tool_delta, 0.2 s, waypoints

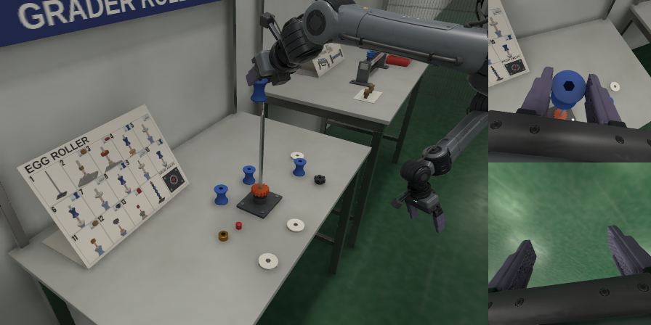R 625 810 881, 40 91 -7, -38 24 89, 94. L 40 294 842, -35 60 72, 90 0 43, 43. Base. Camera 1450, 0 55 84, 100 0 0

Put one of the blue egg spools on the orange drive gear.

R500500500 L503515504495500504490
